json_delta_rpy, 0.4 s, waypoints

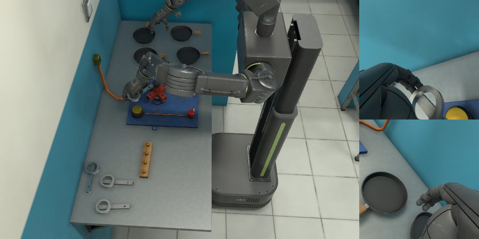R 502 -394 117, 0 0 -100, 97 26 0, 68, tips 13 -1 105, 20 80 105, 5 80 105, -8 34 55, -18 33 50. L 570 90 148, 1 -5 -100, -87 -49 2, 50, tips 12 -8 105, 20 -71 105, 6 -71 105, -9 -34 48, -18 -34 44. Base. Camera 321 1041 1279, 3 -59 -81, -100 -5 0

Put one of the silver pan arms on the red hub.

{"right": {"position": {"x": -0.1, "y": -0.2, "z": -0.1}, "thumb": {"thumb_x": 0.1, "thumb_y": -0.3, "thumb_z": 0.0}, "index": {"index_x": 0.0, "index_y": 0.2, "index_z": 0.0}, "middle": {"middle_x": 0.0, "middle_y": -0.3, "middle_z": 0.0}, "ring": {"ring_x": 0.0, "ring_y": 0.0, "ring_z": -0.2}, "little": {"little_x": 0.2, "little_y": 0.0, "little_z": 0.1}}, "left": {"position": {"x": 39.8, "y": 25.8, "z": -59.4}, "rotation": {"roll": 0.1, "pitch": -0.3, "yaw": -0.6}, "grip": 0.45, "thumb": {"thumb_x": 2.6, "thumb_y": -27.5, "thumb_z": -5.2}, "index": {"index_x": -0.9, "index_y": 16.3, "index_z": -2.2}, "middle": {"middle_x": -0.3, "middle_y": 12.1, "middle_z": -2.1}, "ring": {"ring_x": -0.2, "ring_y": -0.2, "ring_z": -0.3}, "little": {"little_x": 0.4, "little_y": 0.0, "little_z": 0.0}}}
